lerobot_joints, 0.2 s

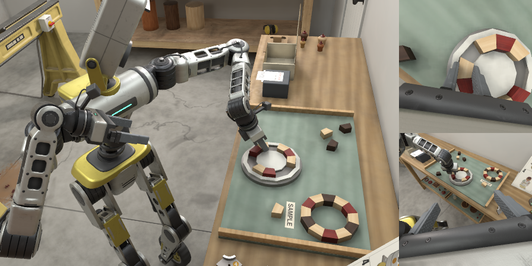R joints 70 42 -14 136 -77 89 10, 301 -85 363, 33 79 -52, 95 -26 20, 110. L joints 84 75 -97 128 -123 92 115, 377 368 53, 22 38 -90, 87 -50 0, 27. Torso joints 425. Base. Camera 945 -462 925, -57 53 -63, 72 69 -7
{"right_j1.pos": 70.5, "right_j2.pos": 42.2, "right_j3.pos": -14.5, "right_j4.pos": 136.5, "right_j5.pos": -77.0, "right_j6.pos": 88.7, "right_j7.pos": 10.1, "right_grip.pos": 100, "left_j1.pos": 84.4, "left_j2.pos": 75.0, "left_j3.pos": -96.8, "left_j4.pos": 127.6, "left_j5.pos": -122.6, "left_j6.pos": 92.0, "left_j7.pos": 114.7, "left_grip.pos": 24, "t1.pos": 425.4, "forward.pos": 0.0, "left.pos": 0.0, "turn_left.pos": 0.0}

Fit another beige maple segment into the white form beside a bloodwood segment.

{"right_j1.pos": 70.5, "right_j2.pos": 42.2, "right_j3.pos": -14.5, "right_j4.pos": 136.4, "right_j5.pos": -77.1, "right_j6.pos": 88.7, "right_j7.pos": 10.1, "right_grip.pos": 100, "left_j1.pos": 84.3, "left_j2.pos": 75.0, "left_j3.pos": -96.9, "left_j4.pos": 127.5, "left_j5.pos": -122.6, "left_j6.pos": 91.9, "left_j7.pos": 114.8, "left_grip.pos": 15, "t1.pos": 425.3, "forward.pos": 0.0, "left.pos": 0.0, "turn_left.pos": 0.0}
